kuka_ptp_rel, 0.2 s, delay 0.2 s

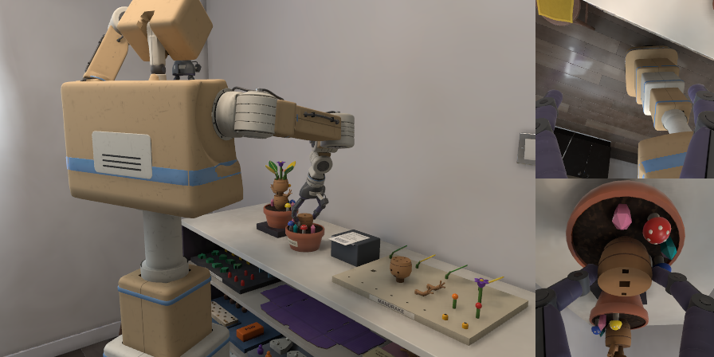R joints 80 23 -97 62 -53 2 -15, 537 -168 111, 23 33 -92, -81 59 0, 51, tips 0 -34 146, 0 34 147. L joints 152 4 -146 70 -83 71 -143, 404 245 505, 0 0 -100, 0 -100 0, 126, tips 0 75 146, 0 -74 147. Torso joints 587. Base. Camera -841 -809 565, 85 49 -20, 50 -87 -1

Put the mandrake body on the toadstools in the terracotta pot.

R: PTP_REL {A1 0.05, A2 0.00, A3 0.04, A4 0.13, A5 -0.07, A6 -0.07, A7 0.11}
R: GRIP(64.9)
R: SET_thumb({thumb_x 0.0, thumb_y -5.8, thumb_z 0.2})
R: SET_index({index_x 0.0, index_y 5.6, index_z 0.3})
